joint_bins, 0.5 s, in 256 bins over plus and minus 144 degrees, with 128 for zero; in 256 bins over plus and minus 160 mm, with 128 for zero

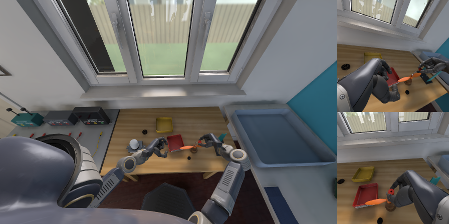R joints 86 -19 -62 99 33 -71 -21, 438 -90 138, 0 64 -77, 100 1 0, 5, tips 15 33 124, 15 61 125, 7 45 63, -10 43 56, -22 42 51. L joints -32 -41 16 112 63 -17 9, 337 88 161, 22 -79 -57, -96 -26 0, 20, tips 17 -23 106, 17 -72 108, 6 -43 74, -10 -40 66, -21 -40 59. Torso joints 691. Base. Camera 105 21 787, 61 17 -78, 27 -96 0

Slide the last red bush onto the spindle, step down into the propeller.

127 127 128 127 127 130 128 0 128 128 128 128 128 128 128 128 128 128 128 128 128 128 128 128 128 128 128 128 128 128 53 128 128 128 128 128 128 128 128 128 128 128 128 128 128 128 128 128 128 128
